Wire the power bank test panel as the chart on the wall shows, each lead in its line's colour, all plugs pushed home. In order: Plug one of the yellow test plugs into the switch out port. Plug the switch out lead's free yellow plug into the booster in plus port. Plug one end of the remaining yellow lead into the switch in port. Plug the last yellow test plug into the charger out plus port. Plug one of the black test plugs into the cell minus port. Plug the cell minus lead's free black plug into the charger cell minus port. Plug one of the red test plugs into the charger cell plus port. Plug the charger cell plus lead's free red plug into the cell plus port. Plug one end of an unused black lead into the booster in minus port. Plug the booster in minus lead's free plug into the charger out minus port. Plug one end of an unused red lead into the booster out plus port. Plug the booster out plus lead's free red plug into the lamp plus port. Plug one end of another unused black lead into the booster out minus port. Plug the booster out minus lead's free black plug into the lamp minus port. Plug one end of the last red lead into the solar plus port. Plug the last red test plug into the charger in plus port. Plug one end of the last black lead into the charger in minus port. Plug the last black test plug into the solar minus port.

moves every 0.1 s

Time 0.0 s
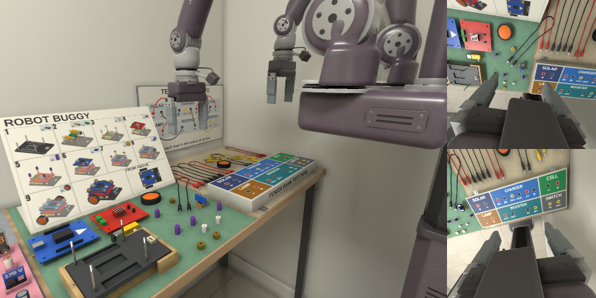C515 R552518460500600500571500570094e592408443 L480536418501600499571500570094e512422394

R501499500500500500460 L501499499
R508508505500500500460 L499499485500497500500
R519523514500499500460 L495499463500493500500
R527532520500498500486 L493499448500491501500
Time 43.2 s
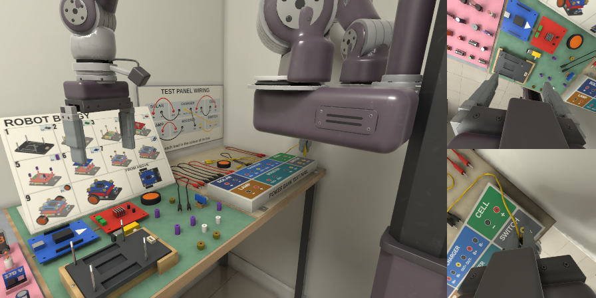C515 R587570493498598520599500513012e588445486 L449536361500600500547500588094e484418357

R500500500500501500500
hold
hold
hold
R501502502502500501490
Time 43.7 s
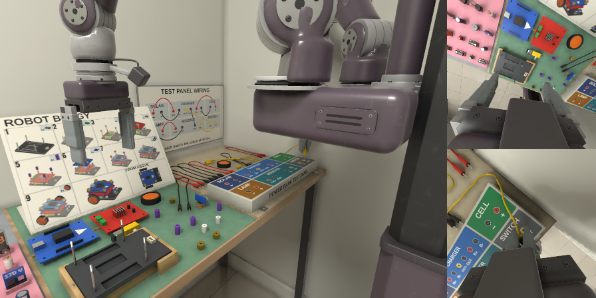C515 R587571493498598520599500513012e588446486 L449536360500600500547500588094e484418357

R501504504503499501500e502507506 Le501500500
R501504503
R501503501501500500500
R501504499
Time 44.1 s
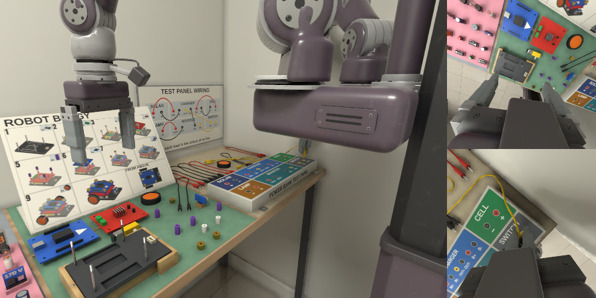C515 R587572494497597523599500513011e588448488 L449536361500600500547500588094e484418357

R500505499
R500507499
R500509499
R500512499
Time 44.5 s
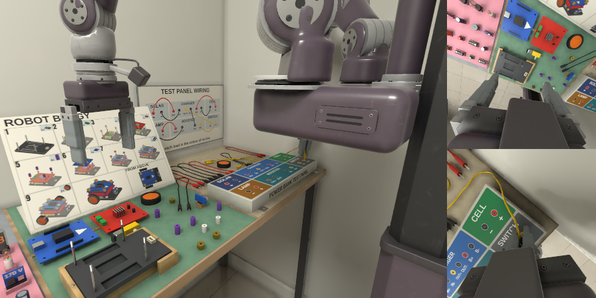C515 R587575494497597523599500513011e588451489 L449536360500600500547500588094e484418357

R500513499
R500511499
hold
R500506500
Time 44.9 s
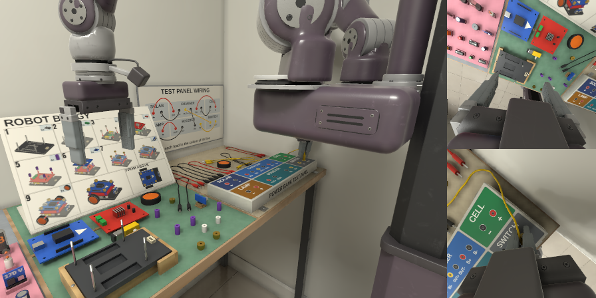C515 R587577494497597524599500513011e588453490 L449536360500600500547500588094e484418357

R500503500
hold
hold
hold
R500500500
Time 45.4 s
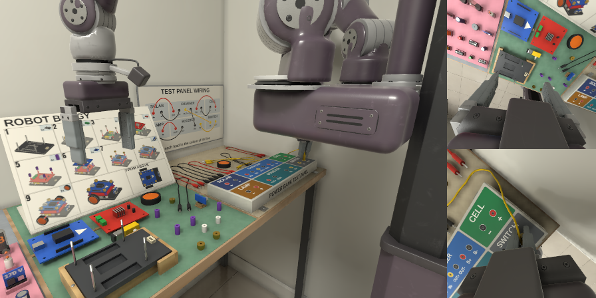C515 R587577494497597523599500513011e588453490 L449536360500600500547500588094e484418357

R501498500
hold
hold
hold
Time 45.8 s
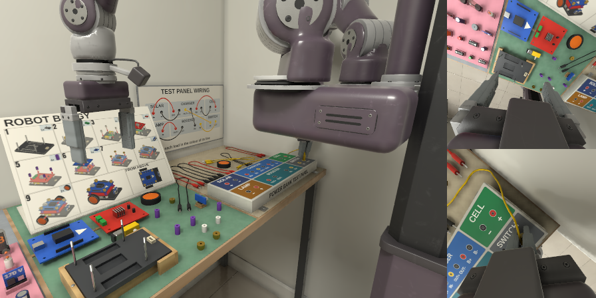C515 R587577494497597523599500513011e588452490 L449536361500600500547500588094e484418357

R500498500501500500510
R500498500501500500508
hold
R501499498
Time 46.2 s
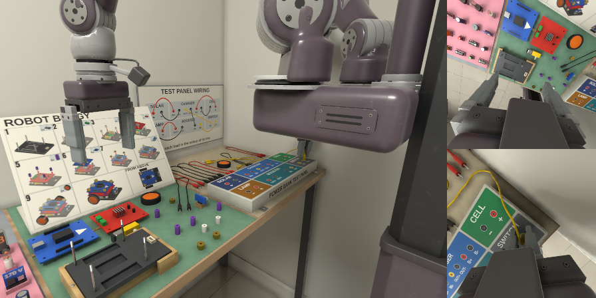C515 R587576494497597524599500513019e588452489 L449536361500600500547500588094e484418357

R501494498
R501484499
R497473500
R490464502499500501500
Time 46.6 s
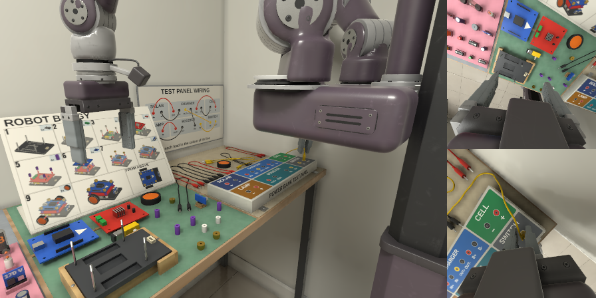C515 R587570494497597524599500513019e588446487 L449536361500600500547500588094e484418357

R478467503498502503500
R463481502496507504500
R454494500495511505500
R451499500494514505500
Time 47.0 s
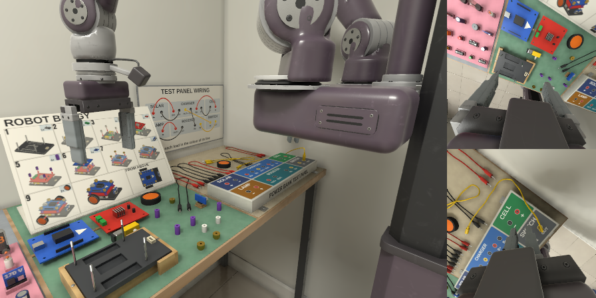C515 R573561495494598520600505504019e578436481 L449536360500600500547500588094e484418357

R451500500493515504500
R451500500493516503500
R452501499493516502500
R452501499494516502500
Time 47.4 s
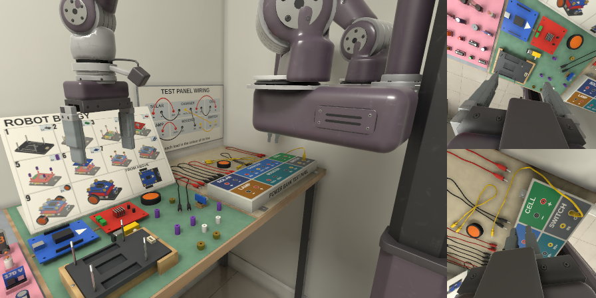C515 R553561495494599511598508480019e564437476 L449536360500600500547500588094e484418357

R452504500494516501500
R452510500495515499500
R457519500495515499500
R464529499495516499500
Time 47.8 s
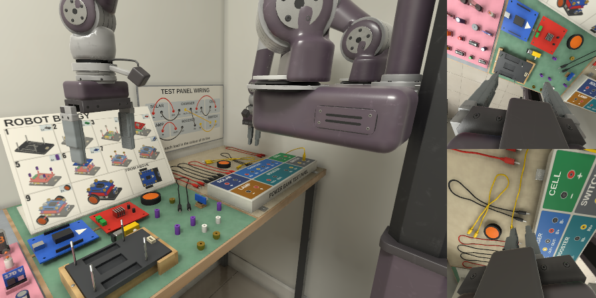C515 R533566496497600505591505458019e551444474 L449536360500600500547500588094e484418357

R471531500496515499500
R478527500497512498500
R485519499499508499500
R494509499500504500500
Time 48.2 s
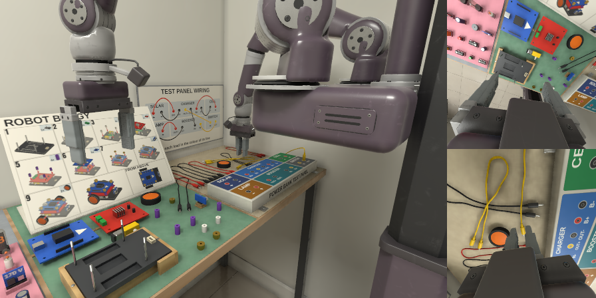C515 R523577496501600500582500443019e544457474 L449536360500600500547500588094e484418357

hold
hold
hold
hold
hold
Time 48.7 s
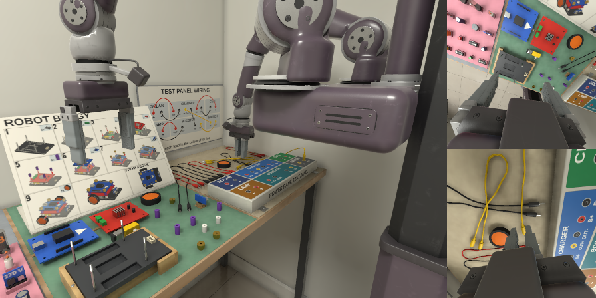C515 R522578496500600500581500442019e543458474 L449536360500600500547500588094e484418357

hold
R500500500
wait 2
R501499500
hold
R501501499
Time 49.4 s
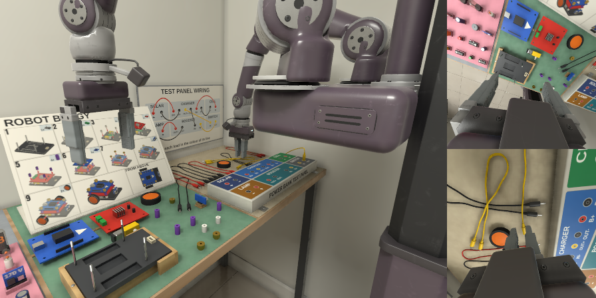C515 R522578496500600500581500442019e543458474 L449536360500600500547500588094e484418357

R500513496
R500525493500501500500
R500524494
R500517498500500501500
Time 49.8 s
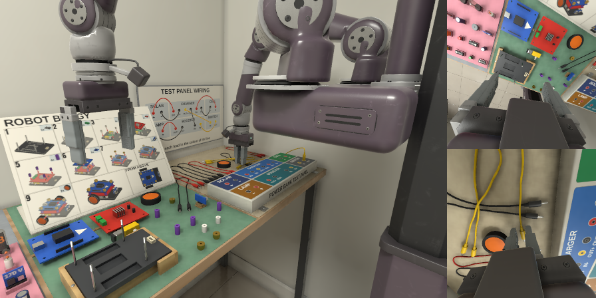C515 R522586494500600500581500441019e542465474 L449536360500600500547500588094e484418357

R501509500
R502504499500500500497
hold
R501499500500500500497
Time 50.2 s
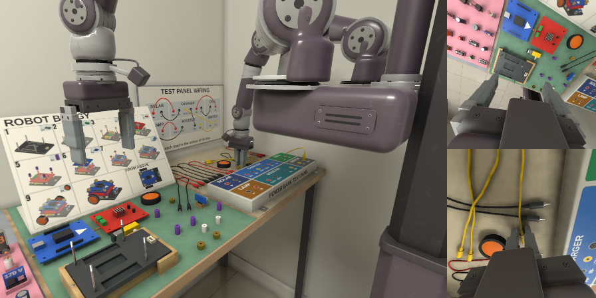C515 R522589494500600500581500441016e541468474 L449536360500600500547500588094e484418357

R501499500
R501499500500500500497
hold
hold
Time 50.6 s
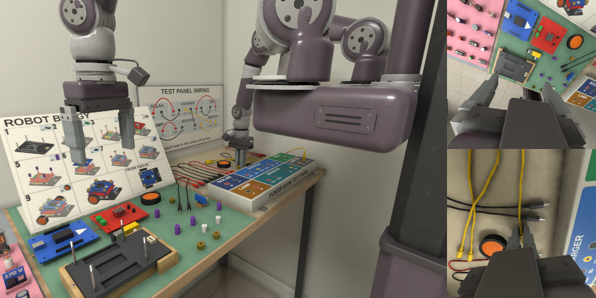C515 R522588494500600500581500441011e541468475 L449536360500600500547500588094e484418357

R501493500500498501500
R501487500501494501500
R501484500502483502496
R501485500503472502509
